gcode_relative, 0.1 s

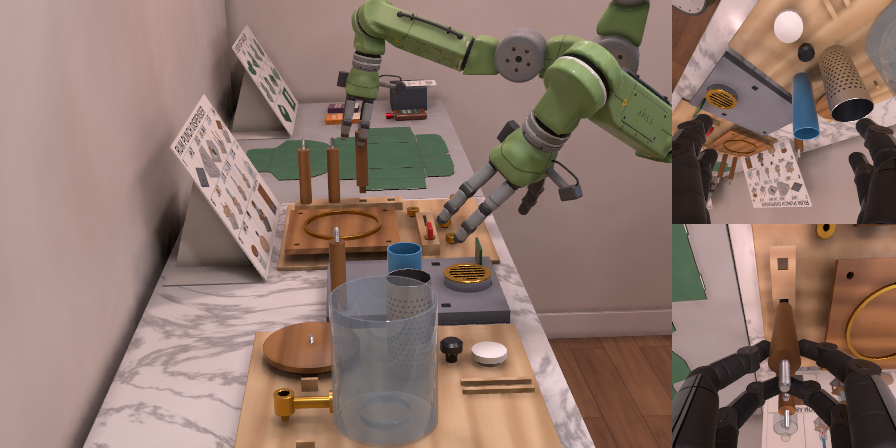R 576 -437 172, 20 -4 -98, 18 98 0, 20, tips 18 -17 147, 18 19 147, -18 5 142, -18 -7 142. L 512 272 242, 33 -47 -82, 82 57 0, 126, tips 18 74 146, 18 -74 147, -18 -74 147, -18 74 146. Base. Camera 914 1474 697, -14 -93 -35, -99 17 -4

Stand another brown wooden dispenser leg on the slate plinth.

T1 G91 G1 X0.2 Y2.2 Z0.6 A0.0 B0.0 C0.0 S5.5
T1 M100 (thumb) 0.0 1.5 -0.3
T1 M100 (index) 0.0 -1.0 -0.5
T1 M100 (middle) 0.0 -1.6 -0.6
T1 M100 (ring) 0.0 1.5 -0.7
